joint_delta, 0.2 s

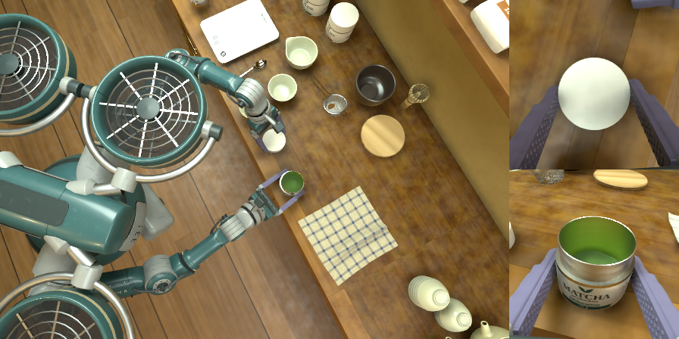R joints 60 -19 -61 46 -135 24 -2, 478 248 881, 53 78 -34, 83 -56 0, 69. L joints 49 76 -34 97 -95 82 -8, 387 357 878, 37 -16 -91, -40 -91 0, 70. Torso joints 442. Camera 414 92 1835, -6 17 -98, 95 31 0

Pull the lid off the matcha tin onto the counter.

R500500500500500500500490 L500500500500500500500510
